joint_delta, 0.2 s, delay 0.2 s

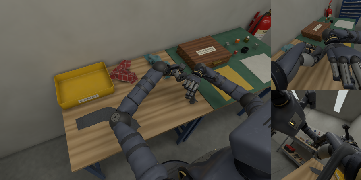R joints 42 43 -40 88 154 -93 -79, 405 -135 194, -46 74 -50, -25 43 87, 10, tips 15 35 124, 23 59 125, 6 59 125, -10 40 66, -22 39 60. L joints 77 8 -70 78 84 -58 30, 534 -173 181, -34 -38 -86, -71 70 -3, 3, tips 23 -51 120, 23 -94 127, 5 -44 124, -10 -43 56, -22 -42 51. Torso joints 652. Base. Camera 113 302 875, 54 -24 -81, -42 -91 -1

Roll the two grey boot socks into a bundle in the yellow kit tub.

R563527489535481515545499t500500500i500500500m500500500r499500500l500499500 L515503510507506484508497t494497498i500500500m500504497r500500500l500500500 T501 B500500500
